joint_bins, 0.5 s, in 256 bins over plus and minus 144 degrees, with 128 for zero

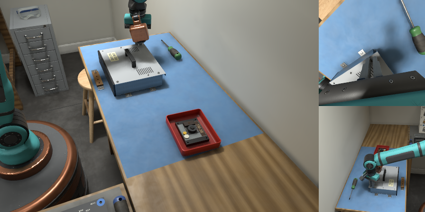R joints 2 3 104 0 73 119, 679 -21 72, 0 0 -100, 85 -52 0, 8. Camera 195 -957 633, 40 62 -67, 85 -52 3

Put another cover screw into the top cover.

128 128 128 128 128 161 0
